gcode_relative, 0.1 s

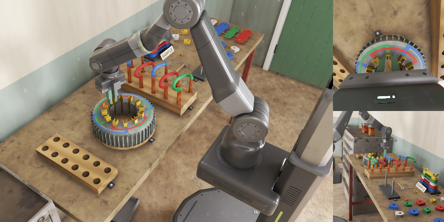R 589 95 97, 0 0 -100, -26 -97 0, 13. Base. Camera -65 776 891, 37 -64 -67, -84 -54 5

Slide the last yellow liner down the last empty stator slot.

G91 G1 X0.0 Y0.0 Z0.0 A0.0 B0.0 C0.0 S23.8
